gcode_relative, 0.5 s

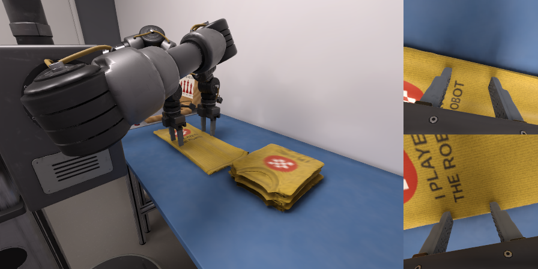R 414 75 39, 7 0 -100, -5 -100 0, 56. L 580 65 39, -4 0 -100, -5 -100 0, 56. Base. Camera 32 -565 382, 58 71 -40, 77 -64 -2

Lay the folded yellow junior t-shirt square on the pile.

T1 G91 G1 X1.0 Y0.0 Z-17.5
T2 G91 G1 X0.1 Y-0.8 Z-18.3
